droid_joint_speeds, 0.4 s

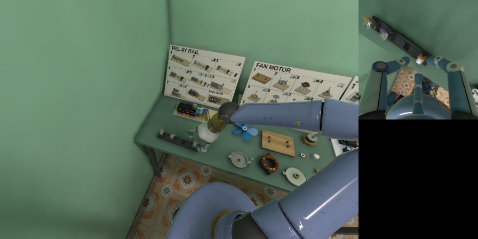R joints 43 46 84 132 131 -40 -17, 358 214 74, -1 34 -94, -3 -94 -34, 42, tips 0 -29 147, 25 14 146, -25 14 146. Torso joints 470. Base. Head 20 53. Camera 10 177 687, 57 21 -80, 35 -94 0

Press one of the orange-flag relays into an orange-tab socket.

[-0.23, 0.03, -0.27, 0.00, -0.17, 0.17, 0.12, 0.70, 0.000, 0.000, 0.000, 0.000, 0.000, 0.000, 0.000, 0.000, 0.000, 0.000, 0.000, 0.000, 0.000, 0.00, 0.00]
